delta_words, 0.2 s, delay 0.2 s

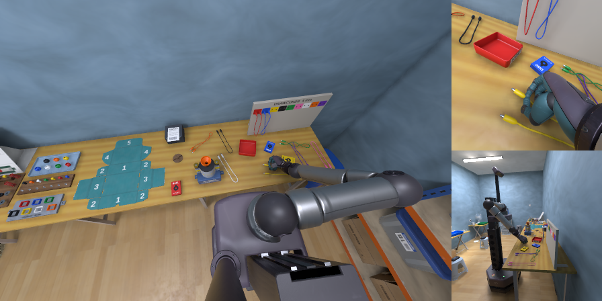R 279 893 417, -32 95 1, 5 1 100, 0, tips 18 40 105, 19 51 106, 6 45 63, -10 41 57, -22 42 52. Base. Camera 901, 0 86 51, 100 0 0

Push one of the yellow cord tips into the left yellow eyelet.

R left 4 up 96 near 14 tipnear 17 cw 8 tipleft 2t502517490i504484490m500501497r499501498l500501498 B500500500
